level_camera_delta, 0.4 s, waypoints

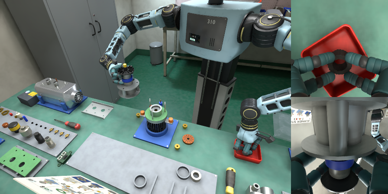R -121 408 686, 58 0 -81, 81 0 58, 41, tips 19 -29 130, 19 29 130, -19 25 130, -19 -26 130. L 404 676 437, 14 97 -19, -81 0 -58, 14, tips 19 15 108, 19 -14 108, -19 -15 108, -19 15 109. Base. Camera 693, -5 61 79, 100 8 0

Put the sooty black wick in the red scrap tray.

R500499500499500500485t500524493i501461481m501465483r500533485 L500500500500501500502t500502500i500499500m500499500r500502500 B500500500
